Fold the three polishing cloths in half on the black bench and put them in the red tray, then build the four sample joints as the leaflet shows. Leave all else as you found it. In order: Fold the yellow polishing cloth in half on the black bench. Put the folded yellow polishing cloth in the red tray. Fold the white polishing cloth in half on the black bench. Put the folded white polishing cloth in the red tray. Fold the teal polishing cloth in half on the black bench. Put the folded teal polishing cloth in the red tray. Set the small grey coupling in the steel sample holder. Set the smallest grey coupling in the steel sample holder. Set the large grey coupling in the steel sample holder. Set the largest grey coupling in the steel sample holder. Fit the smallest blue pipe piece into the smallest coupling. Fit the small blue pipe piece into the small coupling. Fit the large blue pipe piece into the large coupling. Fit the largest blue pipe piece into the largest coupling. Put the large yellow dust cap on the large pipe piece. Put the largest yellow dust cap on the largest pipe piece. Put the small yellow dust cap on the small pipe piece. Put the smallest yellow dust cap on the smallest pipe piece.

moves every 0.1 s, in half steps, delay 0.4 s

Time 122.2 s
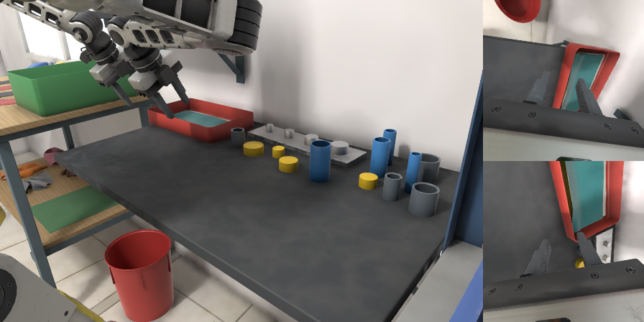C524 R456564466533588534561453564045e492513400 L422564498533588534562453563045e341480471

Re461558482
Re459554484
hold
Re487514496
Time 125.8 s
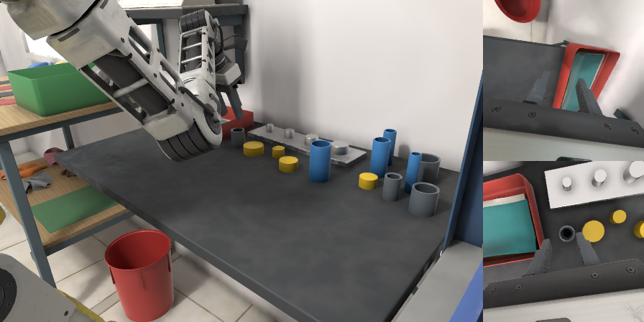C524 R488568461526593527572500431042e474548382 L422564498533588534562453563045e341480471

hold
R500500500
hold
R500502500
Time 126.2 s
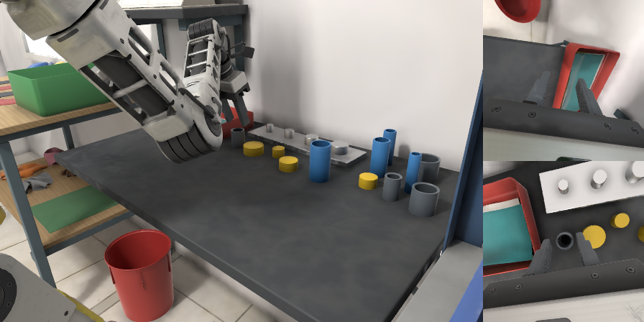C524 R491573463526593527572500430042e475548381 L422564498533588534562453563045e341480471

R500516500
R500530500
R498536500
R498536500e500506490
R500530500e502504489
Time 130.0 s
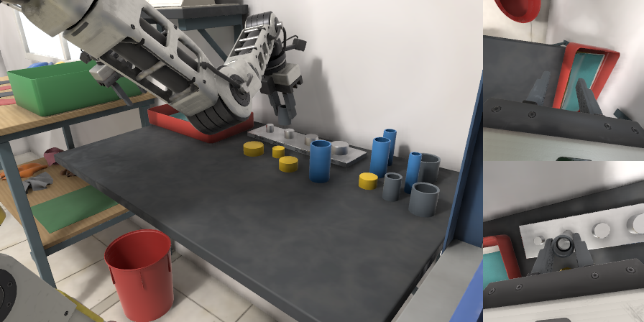C524 R522570466526593527572500430032e486538385 L422564498533588534562453563045e341480471

hold
R500500500
hold
R500502500
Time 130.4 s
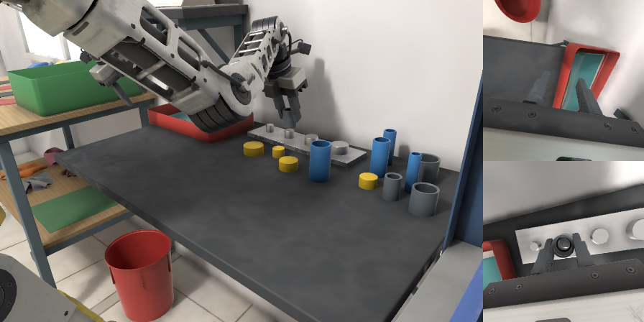C524 R523572466526593527572500430032e486538384 L422564498533588534562453563045e341480471

R500506500
R500512500
R500516500
R500516500
R500512500
R500510500
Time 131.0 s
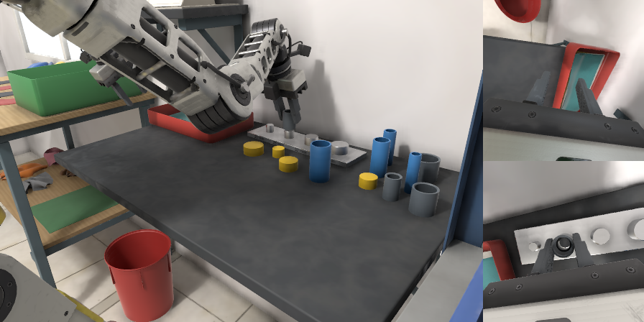C524 R523573466526593527572500430032e486538384 L422564498533588534562453563045e341480471

R500512500
R500512500
R500512500
R500510500
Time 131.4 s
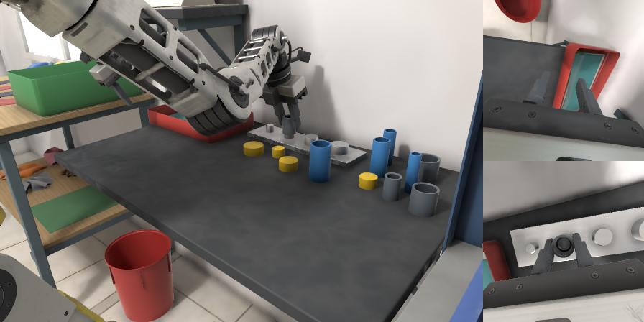C524 R523577466526593527572500430032e485539384 L422564498533588534562453563045e341480471

R500506500
hold
hold
R500508500
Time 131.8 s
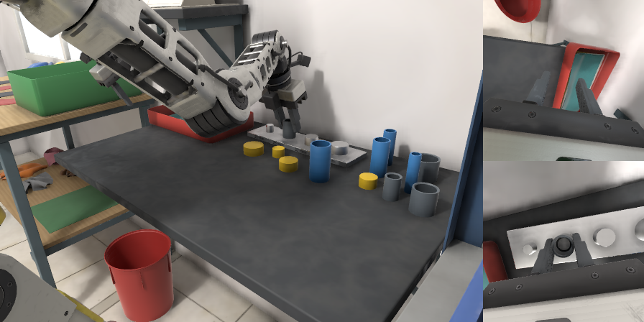C524 R523579466526593527572500430032e485540384 L422564498533588534562453563045e341480471

R500510502
R502512502
R502514502
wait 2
R500510500
R500508500
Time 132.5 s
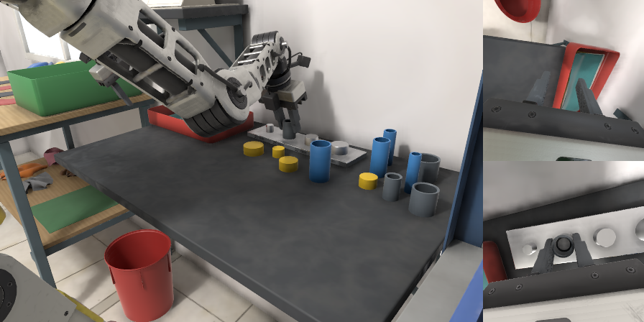C524 R523579466526593527572500430032e485539384 L421564498533588534562453563045e341480471

R500504500
R500500500
R500498500
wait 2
R500498500
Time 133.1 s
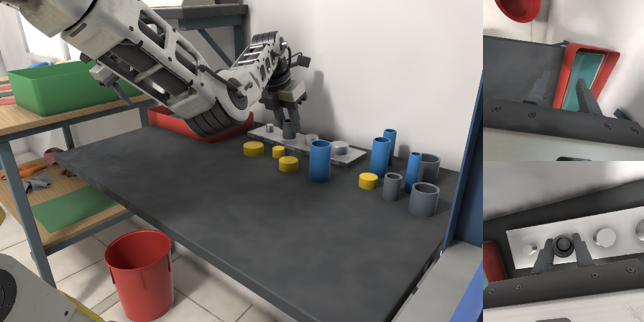C524 R523579466526593527572500430032e485540384 L422564498533588534562453563045e341480471

hold
R500498500
R500498500
hold
R500498500
hold
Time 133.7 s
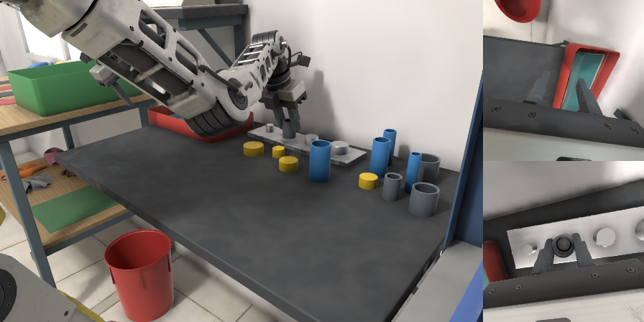C524 R523579466526593527572500430032e485540384 L422564498533588534562453563045e341480471

hold
R500492500
R500482500
R500476500
R500480500
R500496500
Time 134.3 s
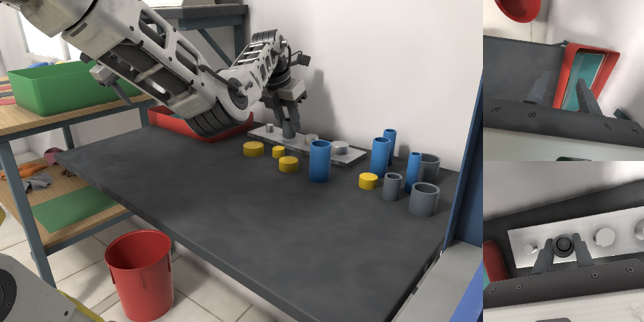C524 R523578466526593527572500430032e485540384 L422564498533588534562453563045e341480471

R500512500
R500520500
R500518500
hold
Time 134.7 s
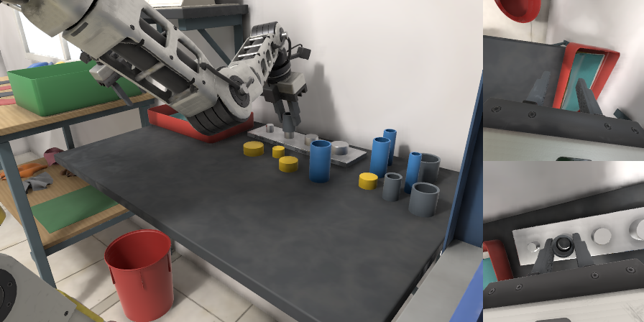C524 R523574466526593527572500430032e486539384 L422564498533588534562453563045e341480471

hold
hold
R500506500
R500512500
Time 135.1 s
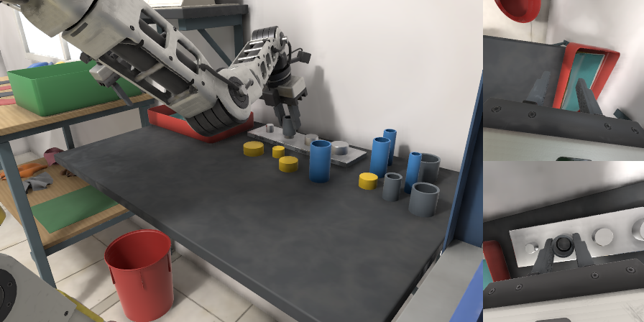C524 R523578466526593527572500430032e485539384 L422564498533588534562453563045e341480471

R500516500
R500514500
R500518500
R500522500
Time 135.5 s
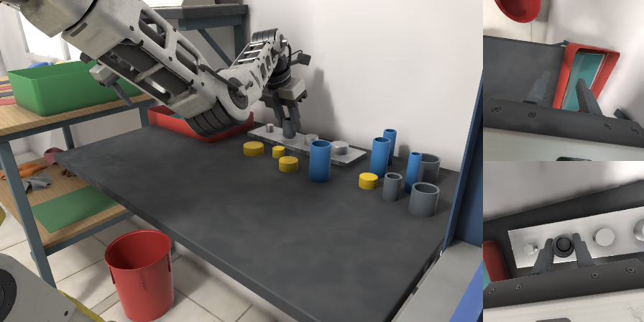C524 R523578466526593527572500430032e485539384 L422564498533588534562453563045e341480471

R500524500
hold
hold
R500528498
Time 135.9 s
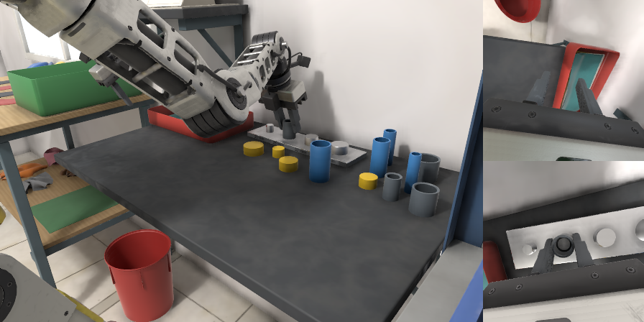C524 R523579466526593527572500430032e485540384 L421564498533588534562453563045e341480471

R497530496
R497532496
R497536494
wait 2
R497530496
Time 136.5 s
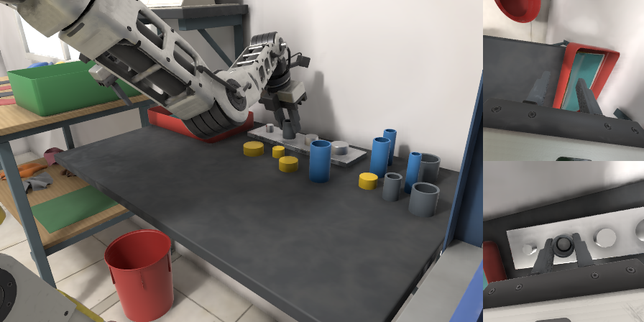C524 R523579466527592528572500431032e485540383 L421564498533588534562453563045e341480471

R497524496
R497518496
R498512498
R498506498
R500500498
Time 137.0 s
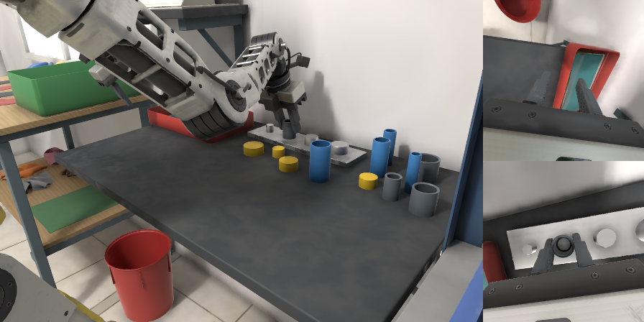C524 R523579466527592528572500431032e485540383 L421564498533588534562453563045e341480471

R500496500
R500494500
R500494500
R500496500
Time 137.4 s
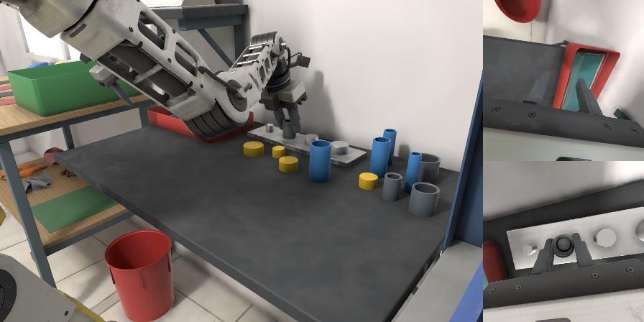C524 R523579466527592527572500430032e485540383 L422564498533588534562453563045e341480471

hold
hold
R500492500
R500486500
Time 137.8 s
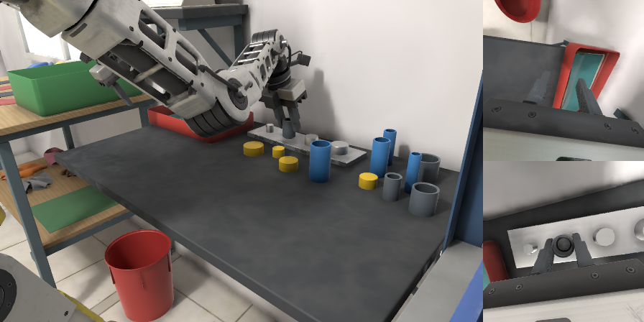C524 R523578466526593527572500430032e485540384 L422564498533588534562453563045e341480471

R500482500502500498500
R500482500
R500482500502500498500
R500482500
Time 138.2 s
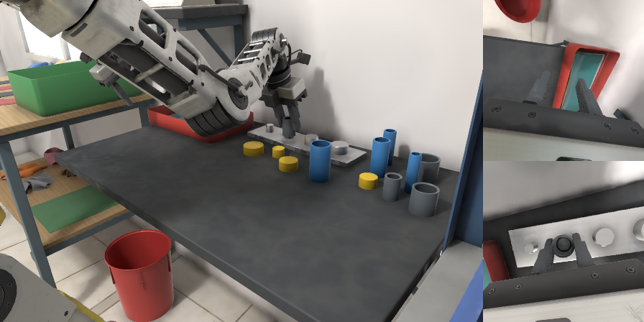C524 R523577466526593527572500430032e485539384 L422564498533588534562453563045e341480471

R500488500
hold
hold
hold
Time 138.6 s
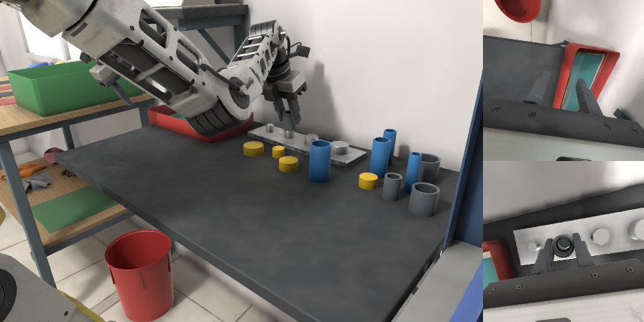C524 R523573466527592528572500430032e486539384 L422564498533588534562453563045e341480471

R500508500
R500516500
R498520500
R498518500
R500516500
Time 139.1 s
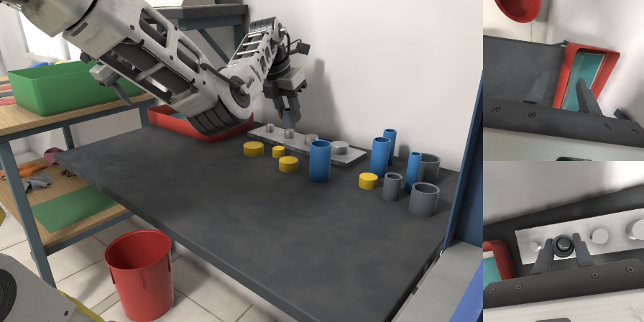C524 R523572466528592528572500430032e486539384 L422564498533588534562453563045e341480471

R500514500
R500514498
R500512498
R500512500
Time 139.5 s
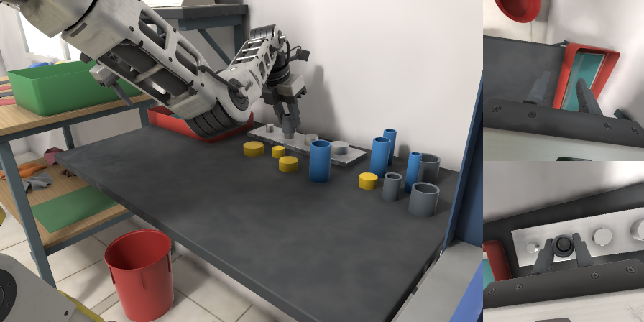C524 R523576466528592528572500430032e485540383 L422564498533588534562453563045e341480471

R500512500
R500512498
R500516498
R500518498
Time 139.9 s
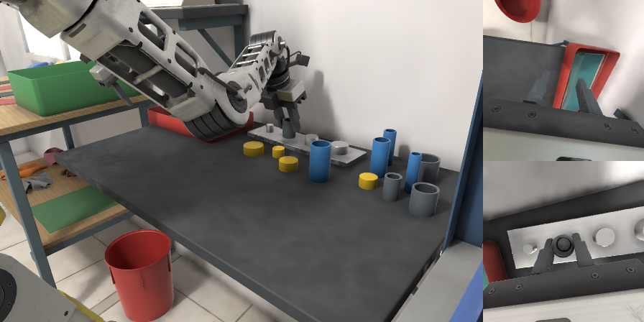C524 R523579466528592528572500430032e485540383 L422564498533588534562453563045e341480471

hold
hold
R500514498
R500510500
R500508500
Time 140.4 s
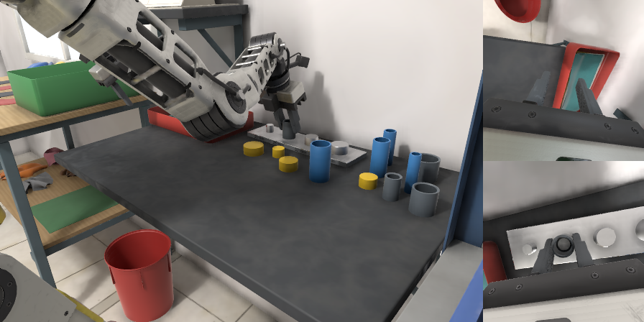C524 R523579466528592529572500430032e484541383 L421564498533588534562453563045e341480471

R500504500
R500502500
R500500500
R500498500
hold
R500496500
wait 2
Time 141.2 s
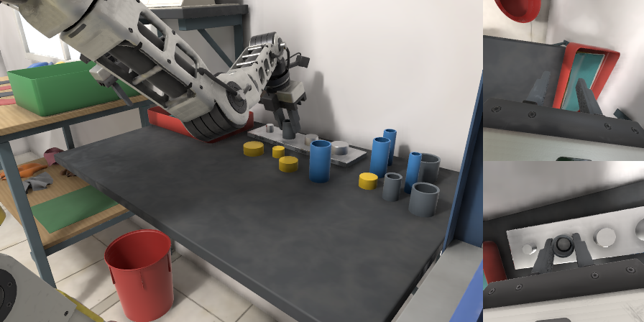C524 R523579466527592528572500430032e485541383 L422564498533588534562453563045e341480471

hold
R500492500
R500482500
R500478500
R500480500
R500480500
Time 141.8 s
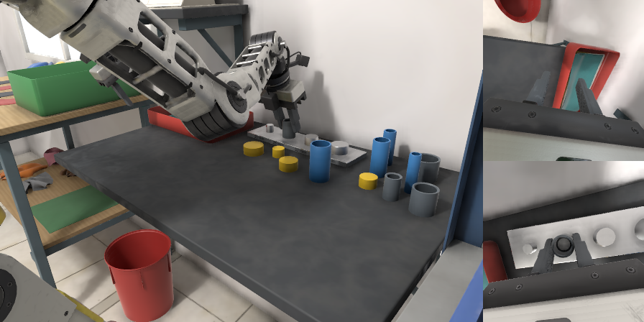C524 R523579466527592528572500430032e485540383 L422564498533588534562453563045e341480471

R500480500
R500486500
hold
hold
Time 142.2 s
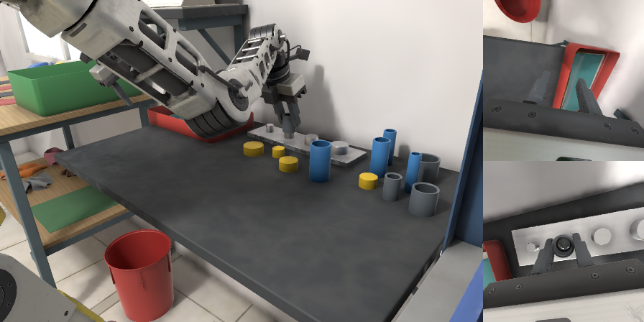C524 R523575466528592528572500430032e485540383 L422564498533588534562453563045e341480471

hold
R500510500
R500518500
R500522500
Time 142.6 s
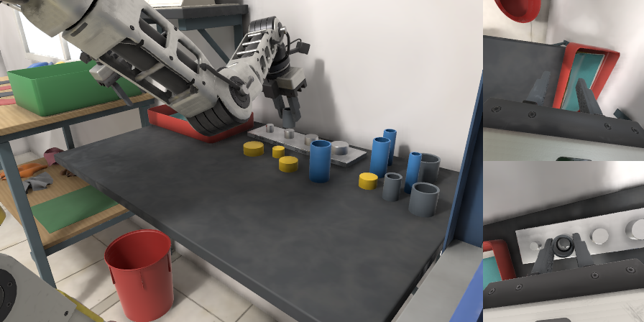C524 R523572466528592528572500430032e486539384 L422564498533588534562453563045e341480471

R500520500
R498518500
R498516500
R500514500
R500514500
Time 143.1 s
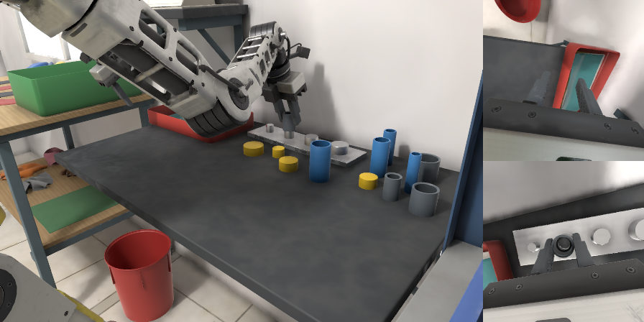C524 R523575466527592528572500430032e485540383 L422564498533588534562453563045e341480471

R500514498
R499514496
R499520496498500502500
R497526494
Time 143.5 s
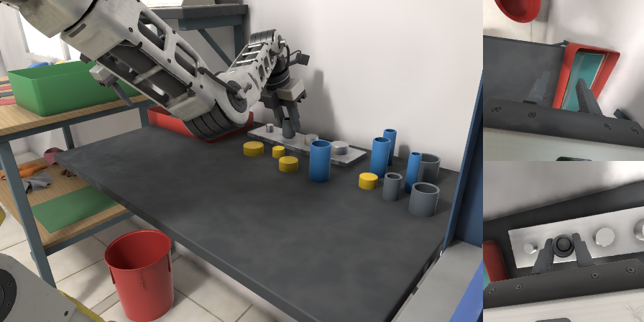C524 R523578466527592528572500430032e485540383 L422564498533588534562453563045e341480471

R497532492494500503500
R497538492495500505500
R497540492
hold
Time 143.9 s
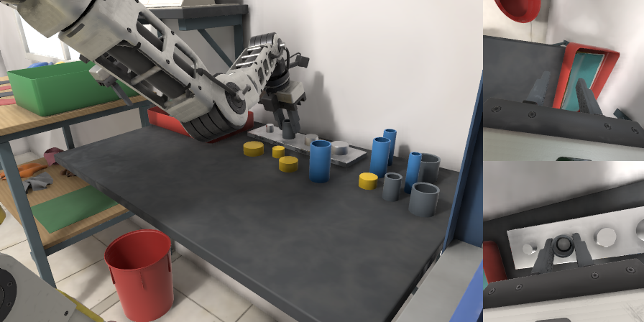C524 R523579466527592529572500430032e484541383 L421564498533588534562453563045e341480471

hold
R494544491
R494550489493500505500
R494556489
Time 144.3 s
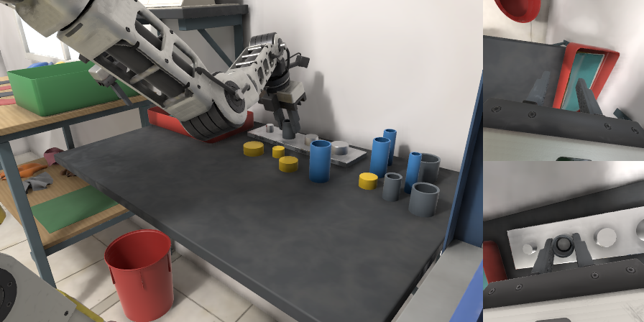C524 R523579466527592529572500431032e484541383 L421564498533588534561453563045e341480471

R494560489491502507500
R494556489
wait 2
R497528492
R497524494496500503500
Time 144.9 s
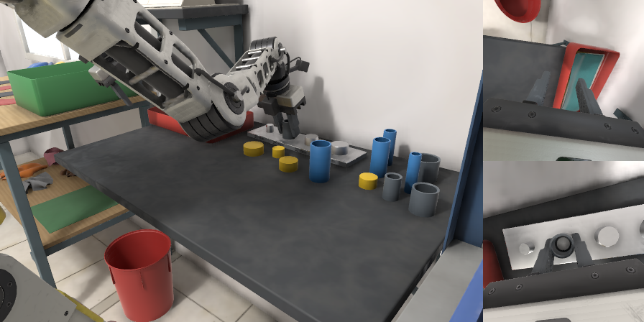C524 R523582465526592528572500430031e484541383 L421564498533588534562453563045e341480471

R497520496
R498516498498500502500
R498512498498500500500
R500508500
R500506500
R500504500500500500500e506496497
R500502500
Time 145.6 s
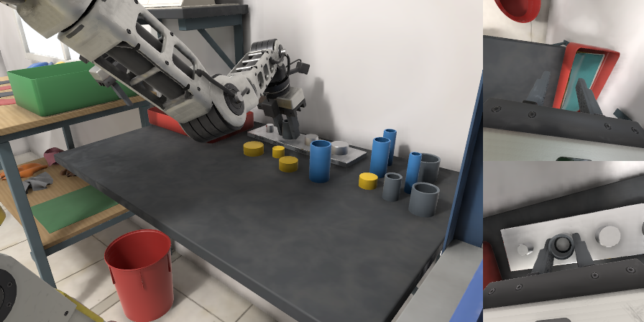C524 R523583465527592527572500430031e484541383 L422564498533588534562453563045e341480471

R500500500
hold
hold
hold
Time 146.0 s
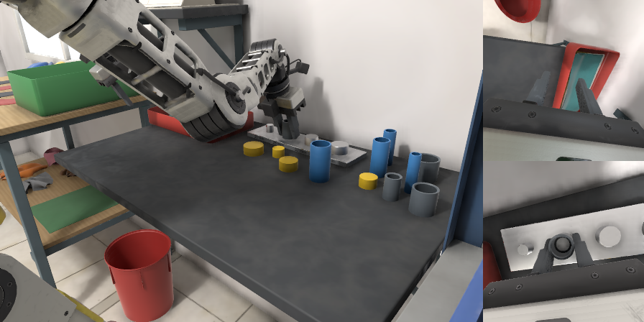C524 R523583465527592527572500430031e484541383 L422564498533588534562453563045e341480471

R500498500
R500496500
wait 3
R500490500
R500482500
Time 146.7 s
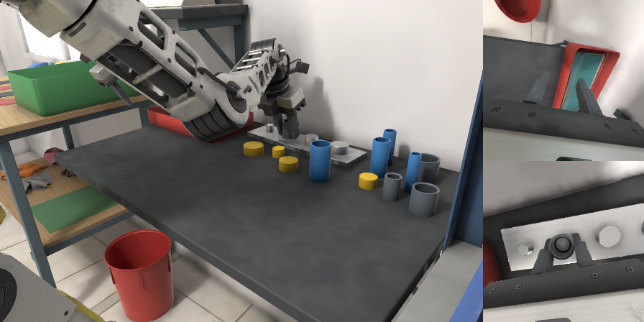C524 R523582465526593527572500430031e484540383 L422564498533588534562453563045e341480471

R500478500
R500480500
R500480500
R500482500
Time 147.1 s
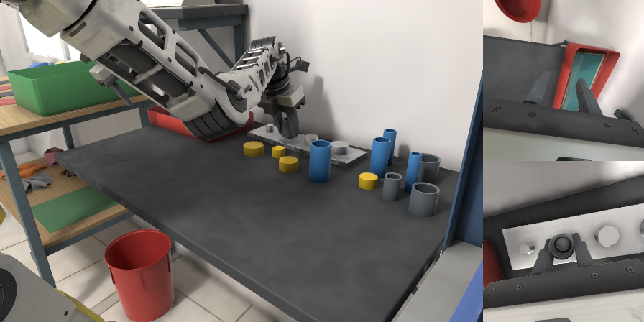C524 R523581465527593527572500430031e485540383 L422564498533588534562453563045e341480471

R500488498
hold
hold
hold
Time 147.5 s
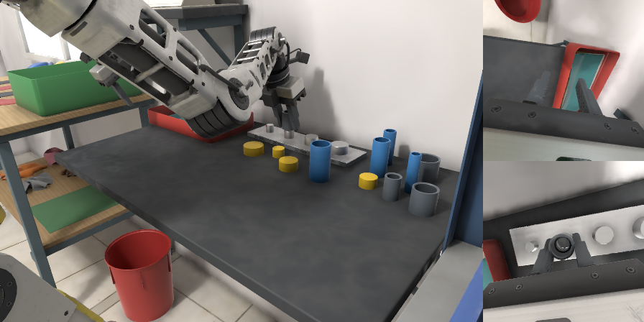C524 R523576465526593527572500430031e485539383 L422564498533588534562453563045e341480471

R502510500
R500518500
R500522500
R500522500
R500518500
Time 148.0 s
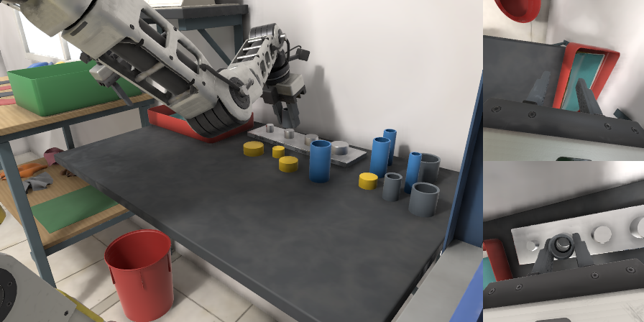C524 R523575465526593527572500430031e486539383 L422564498533588534562453563045e341480471

R498514502
R498512500
R500512500
R500514498
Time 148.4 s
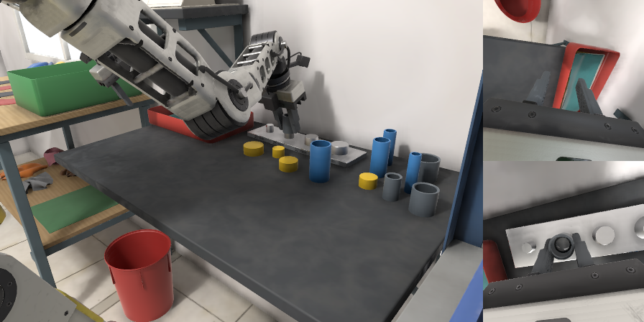C524 R523580465526593527571500430031e485540383 L422564498533588534562453563045e341480471

R498514498
R497516496498500502500
R497522496496500503500
hold
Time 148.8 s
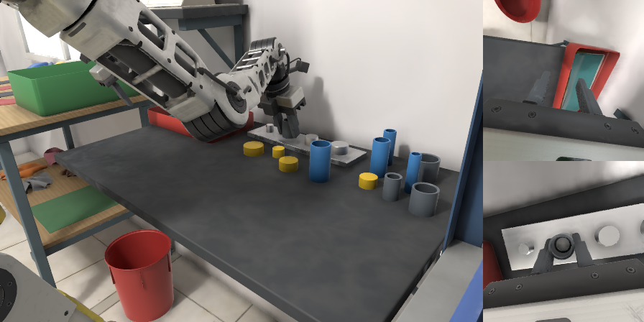C524 R523582465527593527571500430031e484541383 L422564498533588534562453563045e341480471

hold
R497518496
R498512498
R498508498498500500500
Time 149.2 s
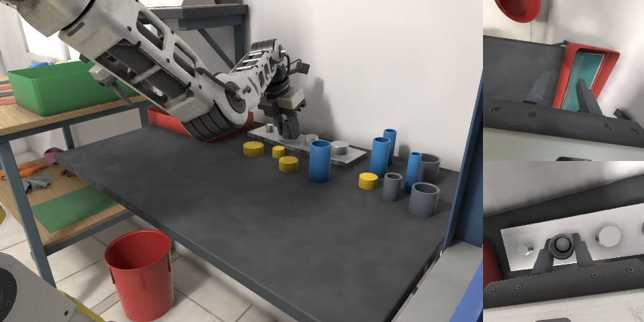C524 R523583465527592527572500430031e484541383 L421564498533588534562453563045e341480471

R500504500500500500513
R500502500
hold
hold
R500498500
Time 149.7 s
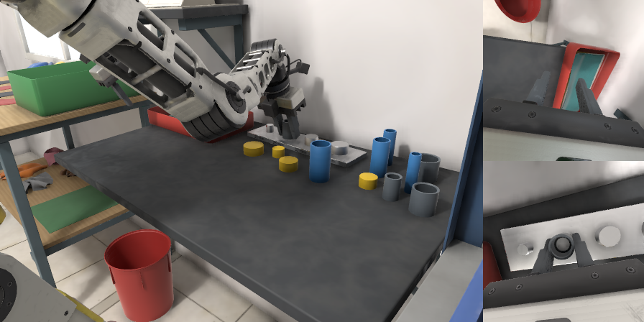C524 R523583465527592527572500430031e484541383 L422564498533588534562453563045e341480471

R500482500
R500464500
R500456500
R500458500
R500458500
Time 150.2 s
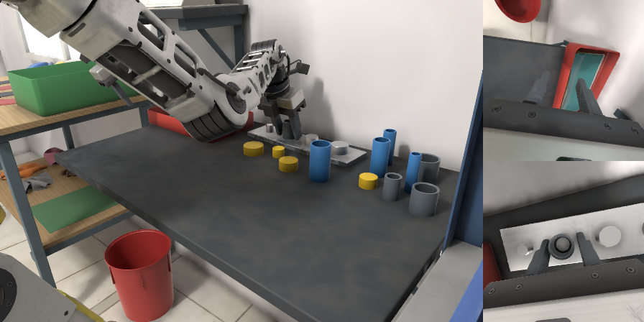C524 R523583465526593527572500430044e484541383 L422564498533588534562453563045e341480471

R502462500
R502476500
hold
hold
